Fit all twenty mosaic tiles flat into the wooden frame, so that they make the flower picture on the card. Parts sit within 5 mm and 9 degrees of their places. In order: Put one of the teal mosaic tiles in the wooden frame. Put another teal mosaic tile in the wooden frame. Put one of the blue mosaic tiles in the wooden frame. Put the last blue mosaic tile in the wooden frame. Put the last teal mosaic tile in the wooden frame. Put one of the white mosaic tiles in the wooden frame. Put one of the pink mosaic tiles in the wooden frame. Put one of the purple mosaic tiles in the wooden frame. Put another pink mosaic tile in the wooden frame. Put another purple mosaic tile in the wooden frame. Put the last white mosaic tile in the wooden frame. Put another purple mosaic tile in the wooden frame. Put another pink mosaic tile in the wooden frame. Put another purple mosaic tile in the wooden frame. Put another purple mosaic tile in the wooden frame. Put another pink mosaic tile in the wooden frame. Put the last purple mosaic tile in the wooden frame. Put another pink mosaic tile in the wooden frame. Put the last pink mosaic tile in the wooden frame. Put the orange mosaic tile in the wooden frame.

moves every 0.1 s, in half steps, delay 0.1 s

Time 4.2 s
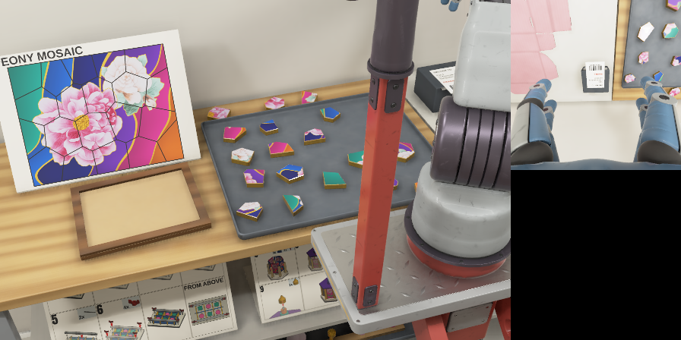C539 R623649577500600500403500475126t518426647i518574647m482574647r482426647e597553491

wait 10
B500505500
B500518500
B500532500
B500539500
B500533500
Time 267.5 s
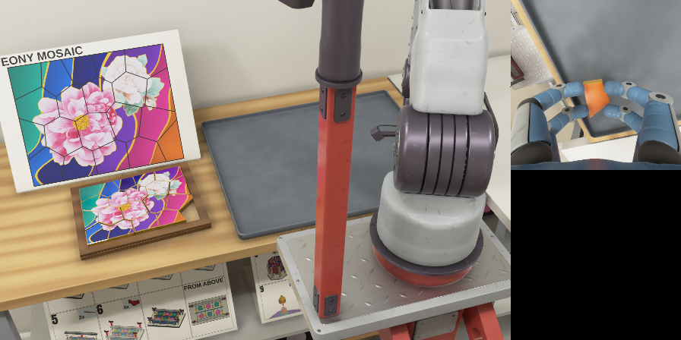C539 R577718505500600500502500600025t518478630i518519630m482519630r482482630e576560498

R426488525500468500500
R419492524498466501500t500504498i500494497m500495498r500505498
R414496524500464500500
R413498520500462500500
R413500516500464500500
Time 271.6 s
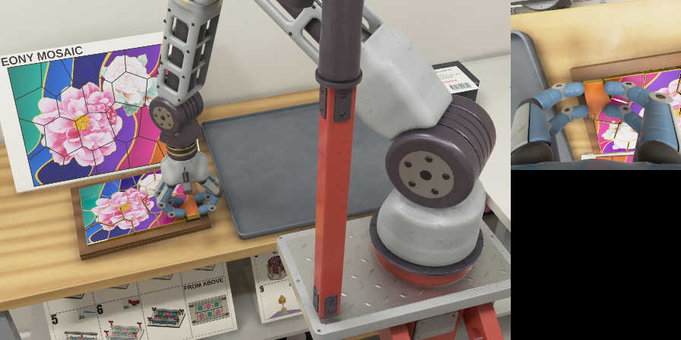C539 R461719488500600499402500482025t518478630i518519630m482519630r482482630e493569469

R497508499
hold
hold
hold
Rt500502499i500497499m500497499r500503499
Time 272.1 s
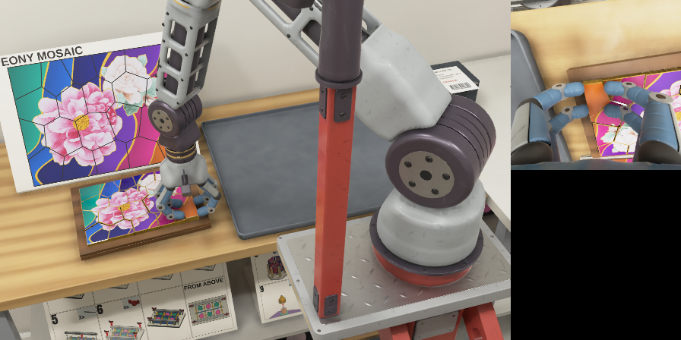C539 R461721488500600499402500482025t518478630i518519630m482519630r482482630e493570469

Rt500499500i500499500m500499500r500501500
Ri500501500m500501500r500499500
Rt500499500
Rt500499500i500502500m500502500r500498500
Rt500497500i500505500m500505500r500495500
Ri500506500m500505500r500494500
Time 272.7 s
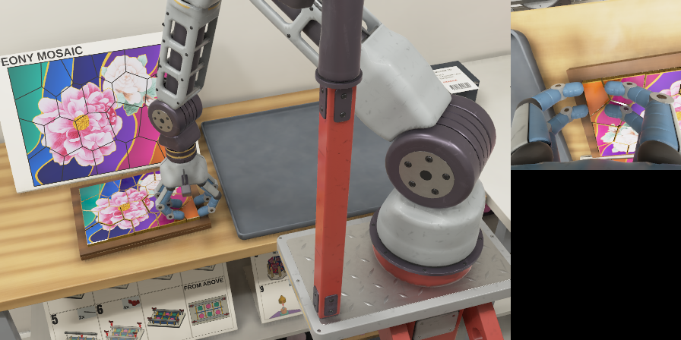C539 R461721488500600499402500482027t518476630i518520630m482520630r482480630e493570469

hold
hold
hold
R500498500m500501500
R500496500
R500472500
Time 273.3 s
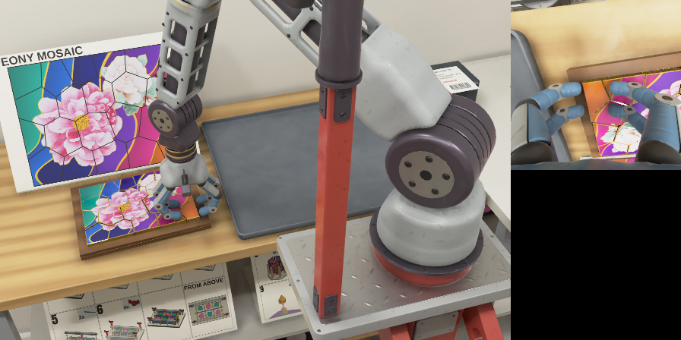C539 R461721488500600499402500482035t518474630i518525630m482525630r482475630e493570469

R500430500502500499500
R500378500
R501336497
R505338487
R509378470
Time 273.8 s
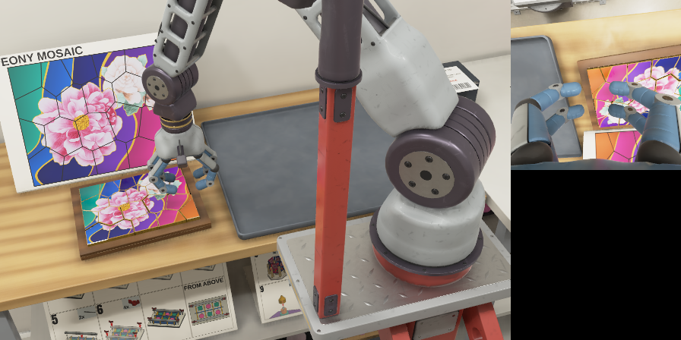C539 R461698488500600500402500482035t518474630i518525630m482525630r482475630e505555461

R512434451
R516472436
R516494441
R510500458
R505502481
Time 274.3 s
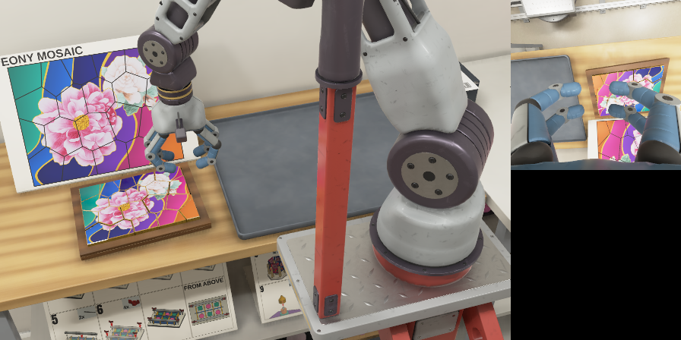C539 R464681476500600501402500482035t518474630i518525630m482525630r482475630e517544449

hold
hold
R500500500
hold
hold
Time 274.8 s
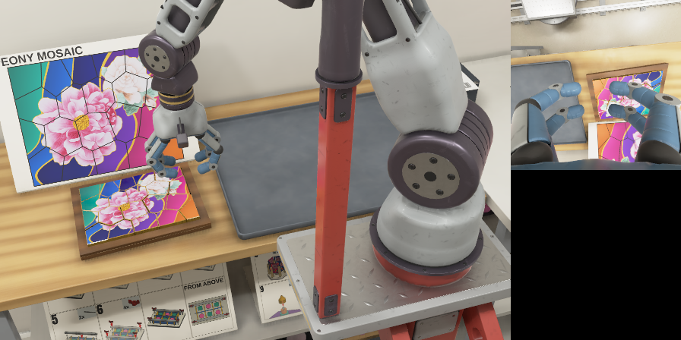C539 R465681474500600500402500482035t518474630i518525630m482525630r482475630e517543448

hold
hold
hold
hold
hold
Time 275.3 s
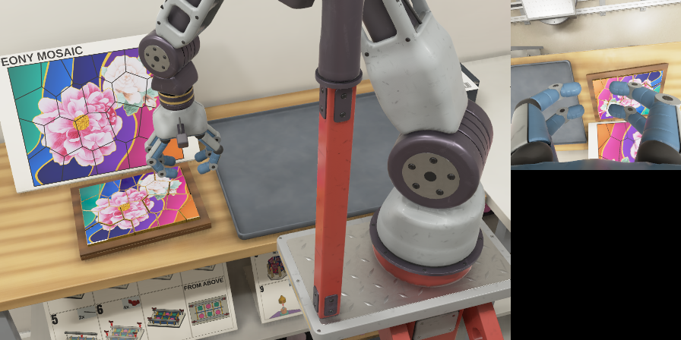C539 R465681474500600500402500482035t518474630i518525630m482525630r482475630e517543448

done
